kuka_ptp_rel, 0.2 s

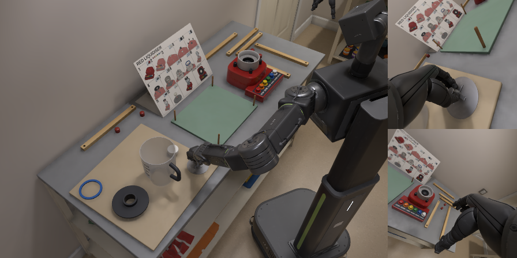R joints 146 51 -110 114 107 -71 41, 449 -153 1286, 0 0 -100, 94 35 0, 81, tips 13 -10 103, 18 89 104, 3 90 105, -11 90 102, -24 88 86. L joints 74 127 -119 115 104 -12 -30, 208 533 880, 0 0 -100, -100 -5 0, 9, tips 13 -30 103, 19 -49 104, 5 -53 105, -8 -34 53, -17 -33 48. Torso joints 764. Base. Camera -595 872 2051, 62 -25 -74, -39 -92 -1

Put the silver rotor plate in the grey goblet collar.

L: PTP_REL {A1 -0.55, A2 1.10, A3 1.62, A4 0.85, A5 0.18, A6 -1.19, A7 0.11}
L: GRIP(0.0)
L: SET_thumb({thumb_x -0.3, thumb_y 1.0, thumb_z 1.0})
L: SET_ring({ring_x 0.0, ring_y 0.0, ring_z -1.5})
L: SET_little({little_x 0.1, little_y 0.0, little_z -1.2})
